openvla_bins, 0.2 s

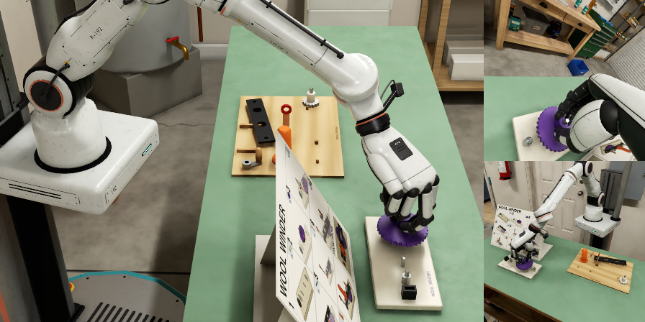R 316 111 1378, 2 81 58, 64 43 -63, 11, tips 22 49 176, 34 82 178, 9 82 178, -14 61 80, -31 59 73. Base. Camera 981, -2 -81 -58

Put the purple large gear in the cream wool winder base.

126 130 130 129 130 126 0 128 128 128 128 128 128 128 127 127 128 128 128 128 128 128 128 128 128
